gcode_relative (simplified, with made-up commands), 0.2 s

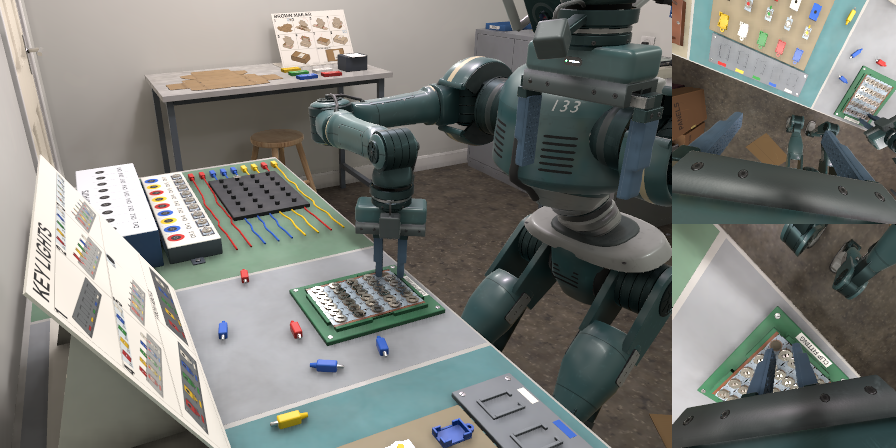R 424 -17 30, 1 -1 -100, -76 65 -1, 24. L 456 322 307, 0 0 -100, 0 -100 0, 110. Base. Camera 950 663 501, -48 -77 -41, -84 54 -3

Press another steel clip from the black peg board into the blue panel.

T1 G91 G1 X0.2 Y-0.1 Z0.9
